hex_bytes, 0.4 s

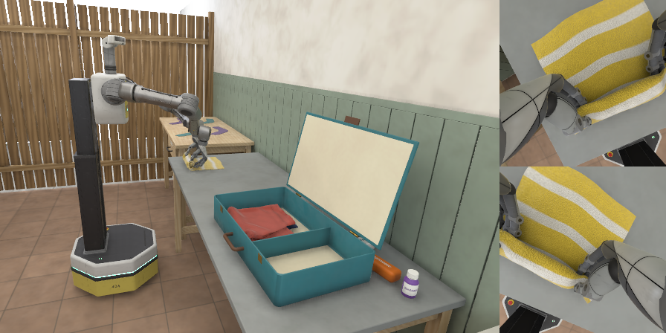R -349 648 2055, -73 68 -12, 65 73 19, 13, tips 16 35 134, 25 63 136, 6 65 135, -12 64 132. L -407 649 2220, -63 68 -38, -62 -73 -27, 12, tips 16 -35 134, 25 -63 136, 7 -64 135, -12 -66 132. Base. Camera 685, 1 30 95, 100 -5 0

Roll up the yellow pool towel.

81D88F78F4FC7A9760C4E7FD7E48007FD7FE7F180280F7FD80082A80381876C789AFD7AA8AFC658018068037F97EC7F67FC7DA7FD7FD8047F3800800800
